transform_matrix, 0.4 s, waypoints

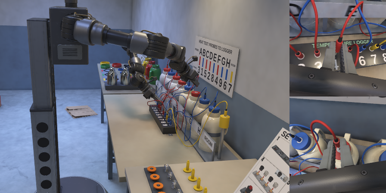R 731 -134 1049, 69 30 -66, 40 -92 0, 11. L 582 49 872, 71 -24 -66, -31 -95 2, 11. Base. Camera 118 -1598 1460, 20 93 -31, 98 -20 5
right matrix: 0.602 0.400 0.691 0.731 0.266 -0.917 0.298 -0.134 0.753 0.004 -0.658 1.049; gripper: 0.011
left matrix: 0.630 -0.306 0.714 0.582 -0.190 -0.952 -0.241 0.049 0.753 0.017 -0.657 0.872; gripper: 0.011
base: 0.000 0.000 0.000

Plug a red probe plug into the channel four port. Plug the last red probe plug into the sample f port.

right matrix: 0.601 0.400 0.692 0.731 0.267 -0.916 0.298 -0.133 0.754 0.006 -0.657 1.039; gripper: 0.000
left matrix: 0.627 -0.309 0.715 0.585 -0.189 -0.951 -0.245 0.051 0.756 0.019 -0.655 0.850; gripper: 0.000
base: 0.000 0.000 -0.001
